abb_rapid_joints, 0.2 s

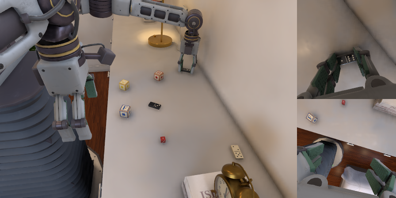R joints 101 74 -82 135 105 -100 62, 381 -256 224, 1 1 -100, 0 -100 -1, 112. L joints 85 17 -98 35 -85 81 -99, 774 235 19, 0 -1 -100, 89 -46 0, 47. Torso joints 271. Camera 487 -552 510, 9 75 -65, 99 -12 0
T_ROB_R: MoveAbsJ [101.1,74.5,-82.3,134.8,104.8,-100.3,61.9], vmax, fine, tool0;
T_ROB_R: g_MoveTo 111.9;
T_ROB_L: MoveAbsJ [85.4,16.9,-97.9,34.9,-84.5,80.9,-99.3], vmax, fine, tool0;
T_ROB_L: g_MoveTo 47.0;
Set_torso [270.7];

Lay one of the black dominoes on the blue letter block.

T_ROB_R: MoveAbsJ [101.1,74.5,-82.2,134.8,104.8,-100.3,61.9], vmax, fine, tool0;
T_ROB_L: MoveAbsJ [87.2,19.8,-98.0,40.7,-84.9,81.6,-96.9], vmax, fine, tool0;
T_ROB_L: g_MoveTo 37.3;
